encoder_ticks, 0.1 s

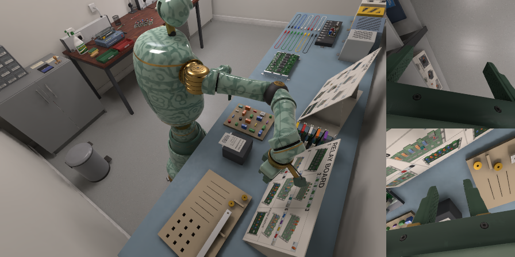R joints 87 38 83 96 45 135 -106, 123 -670 1026, -1 5 -100, -98 -22 0, 40. L joints 14 -3 -22 91 43 -122 65, 398 105 706, 0 0 -100, 0 100 0, 110. Torso joints 327. Base. Camera -166 -869 1697, 16 62 -77, 89 -42 -15
3033,2476,2994,3143,2555,3581,845,40,2212,2019,1792,3084,2532,659,2785,110,327,0,0,2048

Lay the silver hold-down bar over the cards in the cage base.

2969,2557,3044,3125,2580,3599,925,40,2213,2019,1791,3082,2531,661,2785,110,327,0,0,2048
